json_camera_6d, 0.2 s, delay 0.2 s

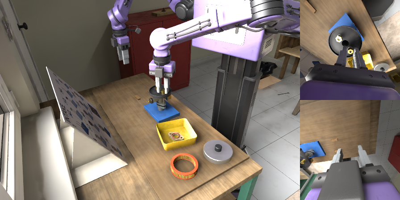R -131 -204 1072, 6 83 55, -48 -46 75, 50. L 55 -45 897, 6 84 55, 93 15 -33, 23. Base. Camera 606, -6 -83 -55
{"right": {"position": [-0.131, -0.204, 1.072], "rotation": [-0.878, 0.309, -0.366, -0.475, -0.462, 0.749], "gripper": 0.050}, "left": {"position": [0.055, -0.045, 0.897], "rotation": [0.358, -0.530, 0.769, 0.932, 0.148, -0.332], "gripper": 0.023}, "base": [0.000, 0.000, 0.000]}

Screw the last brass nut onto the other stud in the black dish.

{"right": {"position": [-0.131, -0.204, 1.072], "rotation": [-0.878, 0.309, -0.366, -0.475, -0.461, 0.749], "gripper": 0.050}, "left": {"position": [0.055, -0.045, 0.897], "rotation": [-0.652, -0.384, 0.654, 0.756, -0.397, 0.520], "gripper": 0.023}, "base": [0.000, 0.000, 0.000]}
